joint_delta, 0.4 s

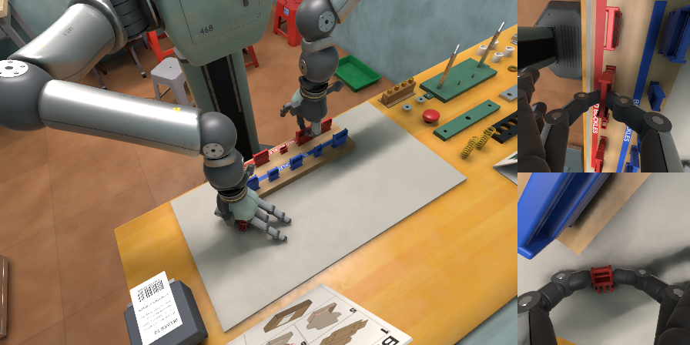R joints 101 35 -116 103 -69 4 110, 515 -192 9, 0 0 -100, 69 73 0, 20, tips 0 -21 129, 23 103 129, 0 17 130, -23 101 130. L joints 116 19 -119 117 -61 24 5, 392 69 81, -19 1 -98, 98 -1 -19, 0, tips 0 8 143, 23 -78 145, 0 -6 146, -23 -78 145. Torso joints 660. Base. Camera 841 -244 646, -56 20 -80, 48 87 -12

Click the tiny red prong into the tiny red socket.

R507502505506494504503482t500507496i500494505m500488493r500496504 L507501502505501504504500t500473483i500500500m500542466r500500500 B500500500
